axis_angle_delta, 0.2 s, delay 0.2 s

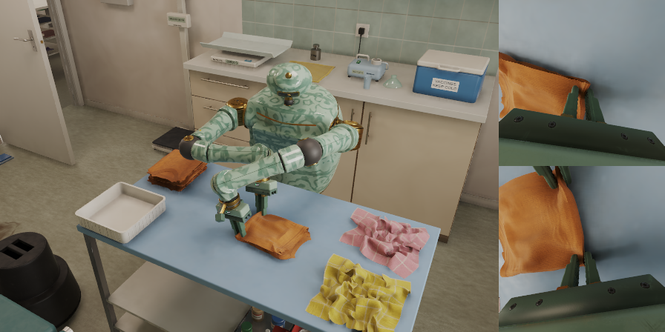R 466 47 19, 29 16 -94, -12 -97 -20, 12. L 604 36 19, -9 20 -98, -11 -98 -19, 14. Base. Camera 1594 643 1001, -74 -42 -52, -49 87 -2

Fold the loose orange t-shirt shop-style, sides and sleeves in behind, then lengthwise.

right position: 0.1 0.5 -0.2; rotation: 0.96 0.28 -0.03 0.6; gripper: 0.7
left position: 0.1 0.6 -0.3; rotation: 0.97 -0.22 -0.03 0.9; gripper: 0.7
base: 0.0 0.0 0.0
